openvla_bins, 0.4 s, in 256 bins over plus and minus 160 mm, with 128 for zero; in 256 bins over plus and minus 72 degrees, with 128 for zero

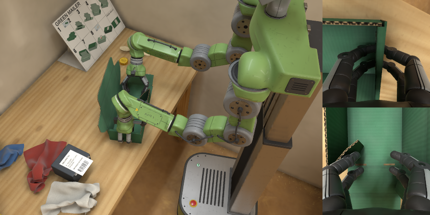R -129 -77 1643, -8 90 43, -99 -11 5, 59, tips 18 -39 146, 18 36 146, -18 36 147, -18 -36 146. L -155 134 1492, -3 62 79, -13 78 -62, 3, tips 18 13 143, 18 -6 142, -18 -6 143, -18 13 143. Base. Camera 2113, 2 -61 -79

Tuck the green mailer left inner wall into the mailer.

128 128 128 128 128 128 110 128 119 130 128 145 131 128 144 131 128 111 131 128 128 128 128 128 128 0 128 128 128 128 128 128 128 128 128 128 128 128 128 128 128
